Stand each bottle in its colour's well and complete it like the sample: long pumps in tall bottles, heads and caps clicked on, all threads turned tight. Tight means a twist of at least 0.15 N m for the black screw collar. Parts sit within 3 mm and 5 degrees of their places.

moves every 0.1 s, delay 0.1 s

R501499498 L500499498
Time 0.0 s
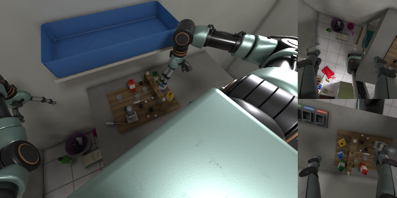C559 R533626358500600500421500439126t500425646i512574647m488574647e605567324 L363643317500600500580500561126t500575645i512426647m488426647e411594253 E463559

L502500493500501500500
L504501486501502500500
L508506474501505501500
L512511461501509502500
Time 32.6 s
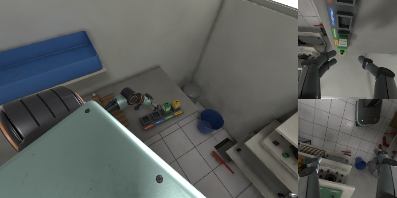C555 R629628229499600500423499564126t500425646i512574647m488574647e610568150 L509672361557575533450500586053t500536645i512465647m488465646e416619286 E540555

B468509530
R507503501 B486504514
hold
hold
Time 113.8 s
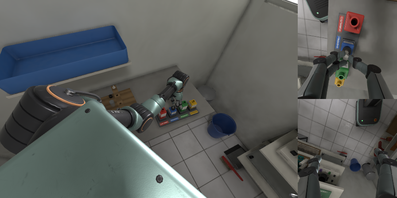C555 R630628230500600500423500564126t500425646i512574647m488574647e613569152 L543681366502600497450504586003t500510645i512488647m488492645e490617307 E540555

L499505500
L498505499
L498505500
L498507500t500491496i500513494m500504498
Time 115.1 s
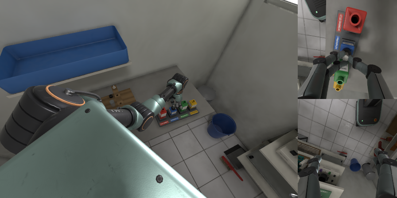C555 R630628230500600500423500564126t500425646i512574647m488574647e613570153 L544685367503600498450503586001t500509645i512487646m488495644e491616309 E540555

hold
hold
hold
L499500499500501500500t500493497i500509496m500502499
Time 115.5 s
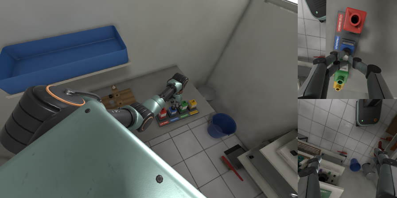C555 R630628230500600500423500564126t500425646i512574647m488574647e613569152 L544685366502600497450504586001t500509645i512487646m488494644e490616308 E540555

Lt500499500i500501500m500501500
L499500500t500501500i500499500m500499500
L499498500t500502500i500498500m500497500
L498490500500499499500t500503500i500497500m500496500
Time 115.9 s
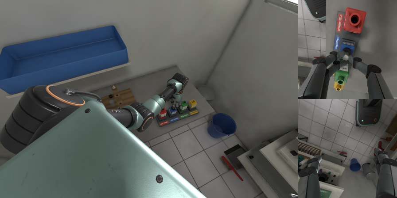C555 R630628230500600500423500564126t500425646i512574647m488574647e613569152 L544685366502600497451503587003t500510645i512486647m488494644e490616308 E540555

L495481500t500508500i500493500m500491501
L482480499500501498500t500516500i500484499m500480501
L466486497501502496500t500518500i500485500m500479502
L449492496502502496500i500490500
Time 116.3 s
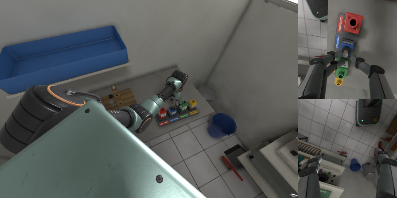C555 R630628230500600500423500564126t500425646i512574647m488574647e613569152 L541679366504600497451504587021t500519645i512478647m488484645e487618306 E540555

L438494496502502498500
L435496497502502499500
L434497497503502500500t500501500
L433497497503502501500
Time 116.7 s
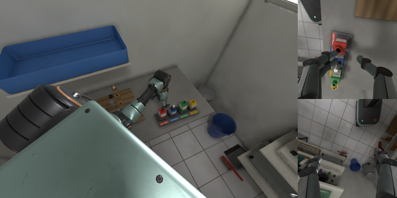C555 R630627230500600500423500564126t500425646i512574647m488574647e613569152 L519676364508600501453503588046t500532645i512469647m488469647e465626302 E540555

L435497497503502502500
L436497497503502503500
L435498496503502503500
L435499496503502504500
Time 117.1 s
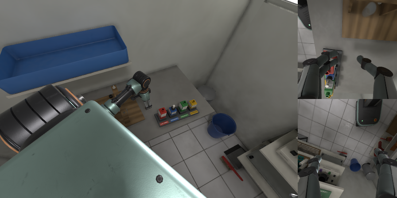C555 R630628230500600500423500564126t500425646i512574647m488574647e613569152 L492675363505600506456497590046t500532645i512469647m488469647e435623301 E540555

L435499497503501505500
L436500498503500506500
L436502499503500506500
L436509501504498505500
